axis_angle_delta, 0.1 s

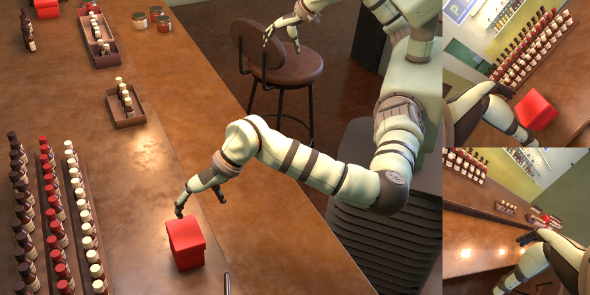R 398 74 358, 0 0 -100, 100 0 0, 81, tips 13 -10 103, 18 89 104, 3 90 105. L 391 638 253, 1 0 -100, -72 -70 -1, 81, tips 12 10 103, 18 -89 104, 3 -90 105. Camera 85 1223 986, 31 -69 -65, -92 -40 0

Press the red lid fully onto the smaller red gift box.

right position: 0.0 0.0 0.0; rotation: 0.53 -0.84 0.13 0.1
left position: -1.6 -1.6 1.3; rotation: -0.42 0.91 0.03 0.5; thumb: 0.0 0.0 0.0; index: 0.0 0.0 0.0; middle: 0.0 0.0 0.0
